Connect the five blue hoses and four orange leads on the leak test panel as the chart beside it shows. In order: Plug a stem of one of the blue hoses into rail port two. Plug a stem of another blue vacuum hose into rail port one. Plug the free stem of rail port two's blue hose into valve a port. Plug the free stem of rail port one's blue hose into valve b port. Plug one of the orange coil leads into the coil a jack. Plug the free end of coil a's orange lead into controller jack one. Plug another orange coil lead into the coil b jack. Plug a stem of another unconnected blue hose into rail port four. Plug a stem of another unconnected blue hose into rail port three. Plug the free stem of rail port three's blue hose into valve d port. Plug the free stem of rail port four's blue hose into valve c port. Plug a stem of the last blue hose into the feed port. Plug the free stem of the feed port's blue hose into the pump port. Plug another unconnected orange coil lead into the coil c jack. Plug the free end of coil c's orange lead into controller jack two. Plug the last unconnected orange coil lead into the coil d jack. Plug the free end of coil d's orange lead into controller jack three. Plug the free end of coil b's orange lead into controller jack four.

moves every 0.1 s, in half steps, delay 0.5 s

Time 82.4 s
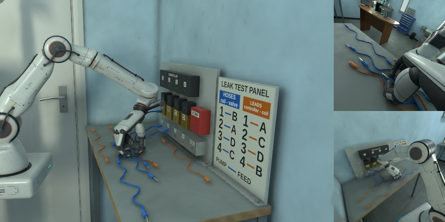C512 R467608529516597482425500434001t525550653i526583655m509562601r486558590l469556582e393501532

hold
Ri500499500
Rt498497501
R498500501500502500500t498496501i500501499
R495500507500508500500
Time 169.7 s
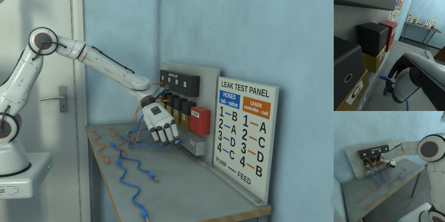C512 R510596539535593514536501407000t524552655i526578657m509562605r486557594l470556584e383494527

Rt504526486i505478485m500499495r500500496l501501496
R500498500t504527484i505476483m500500495r500500496l501501496
R503498501m500500495r500500496l501501497
R506498503m500500496r500500496l501501497
R509498504499498498500m500500496r500501496l500501497
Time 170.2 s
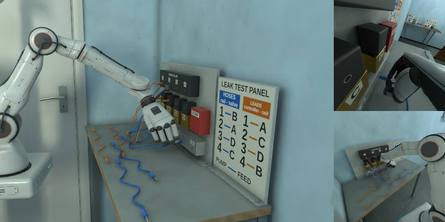C512 R510596539535593514536501407000t524553655i526576657m509562604r486557592l469556583e383494527

R512498505500498496500t505525485m500500496r500501496l500501497
R513498506501498495500m500500496r500501496l500501497
R516498507503498494500m500500496r500501496l500501497
R518498508503498494500m500501497l500501497
R518498508501498495500m500501497r499502498
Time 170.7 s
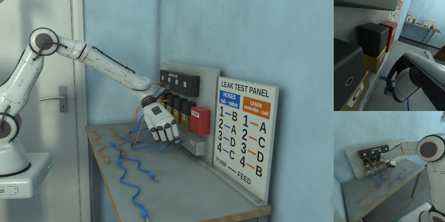C512 R510596539535593514535501406000t523555655i527575657m509562596r486557586l470558577e384495527

Rm500502498
Rr499502499
Rr500502499
hold
R509500504
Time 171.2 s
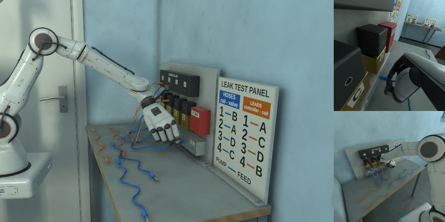C512 R511596539539591515535501406000t523555655i527575657m509563590r486559580l469559572e384494527

R501500502
R497500499
R497500499i505476483
R497500499
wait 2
R498498501
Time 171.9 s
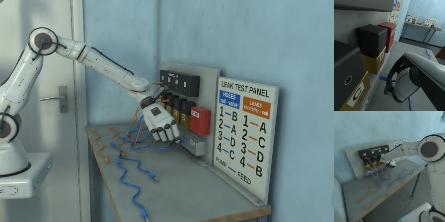C512 R511596539540590516535501406000t524555655i527576657m509564589r486561579l469559572e383494527

R500498500
Rt503517490i503485488m500500503r500499502l501499502
Rt502501497i500501495m500497509r500499506l501497507
Rt501490500i498513499m499496512r500497512l501498508
Rt500488500i498514500m499498511r500498506l501498509
Rt500489501i498512502m500500504r500500503
Rt500495500i499504500m500500503r500500503l500499504
Rt500499500i499500500m500501503
